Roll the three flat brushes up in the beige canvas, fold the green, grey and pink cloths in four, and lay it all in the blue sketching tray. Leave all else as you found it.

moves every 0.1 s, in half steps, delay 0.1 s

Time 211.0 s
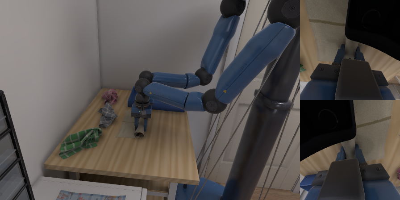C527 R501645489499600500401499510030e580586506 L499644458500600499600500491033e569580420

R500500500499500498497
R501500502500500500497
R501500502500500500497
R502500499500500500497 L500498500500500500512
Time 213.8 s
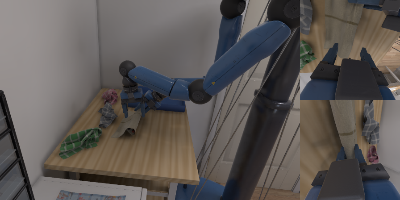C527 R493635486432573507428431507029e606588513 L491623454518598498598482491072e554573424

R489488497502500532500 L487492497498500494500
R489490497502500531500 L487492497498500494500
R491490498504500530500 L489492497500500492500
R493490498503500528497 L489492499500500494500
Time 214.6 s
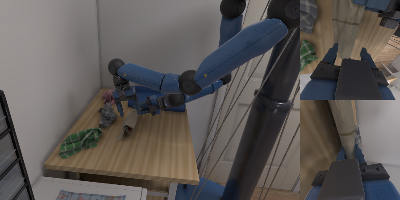C527 R489631484408537509463407504029e610587516 L486620453528596497596472491072e544565426

R498496499501500510500 L496498499499500498500
R499496498500500506500 L498498499
R500498500501500504500
hold
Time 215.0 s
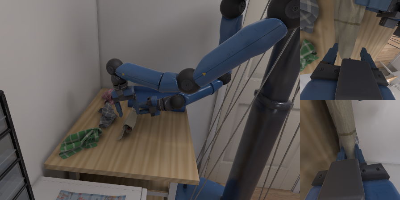C527 R488630484405531509469405503029e610587516 L485620453529596497595471491072e542564426

hold
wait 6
R500498500500500500497
hold
hold
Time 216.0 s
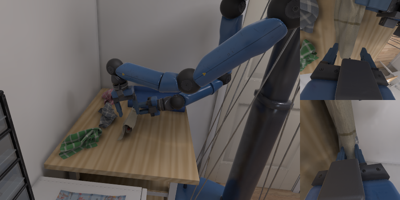C527 R488630484405530509470405503029e610587516 L485620453529596497595471491072e542564426

hold
hold
hold
hold
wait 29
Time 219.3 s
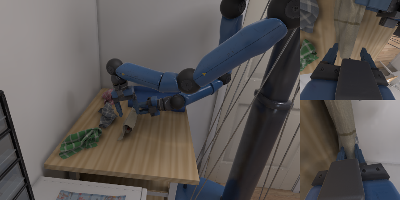C527 R488630484405530509470405503029e610587516 L485620453529596497595471491072e542564426

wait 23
R502500499500500500497
hold
hold
R500498500
hold
hold
hold
hold
hold
hold
hold
hold
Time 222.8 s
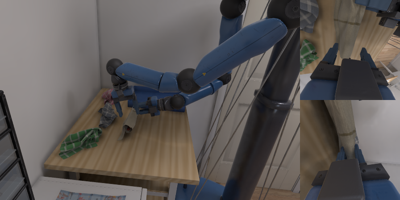C527 R488630484405531509470405503029e610587516 L485620453529596497595471491072e542564426

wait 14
L502508499501500498507
L502518499501500496514
L502524499498500494500
L502526501
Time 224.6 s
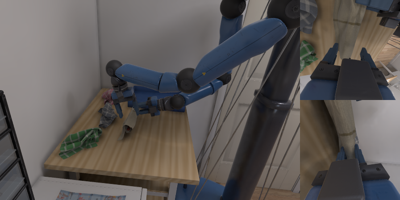C527 R488630484405531509470405503029e610587516 L485622453530595497595469491072e542563426

L506528500499500496500
L508530500
L510528499
L512528499
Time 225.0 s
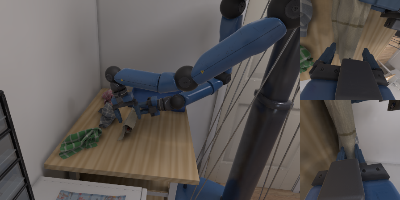C527 R488630484405531509470405503029e610587516 L486628453533594496594466491086e540561426

L510522497501500498500
L508514498
L504506499
hold
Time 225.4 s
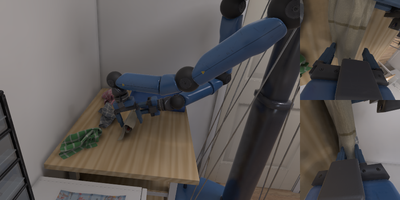C527 R488630484405531509470405503029e610587516 L488633453535594497593465491086e541562426

hold
L500500500500500500497
hold
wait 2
L500498500500500500497
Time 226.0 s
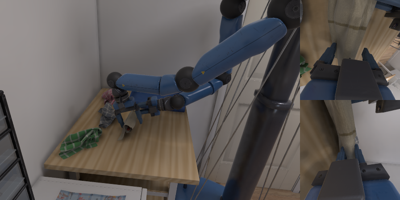C527 R488630484405531509470405503029e610587516 L488633453535594497593465491083e541562426

hold
L501498502500500500497
hold
L500500500500500500497
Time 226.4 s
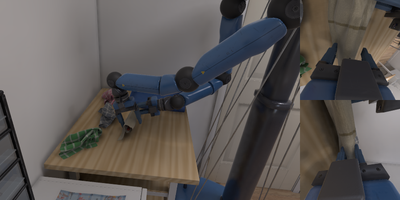C527 R488630484405531509470405503029e610587516 L488633453535594497593465491077e541562426

hold
L502500499501500502497
hold
L502500499500500500497
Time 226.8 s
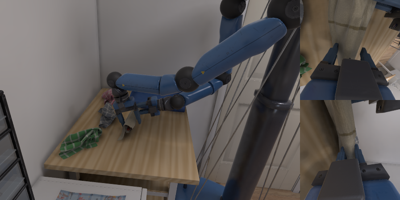C527 R488630484405531509470405503029e610587516 L488633453534594497594466491071e541562426

hold
L500500500500500500497
hold
R500500500498500501497 L500498500500500500497
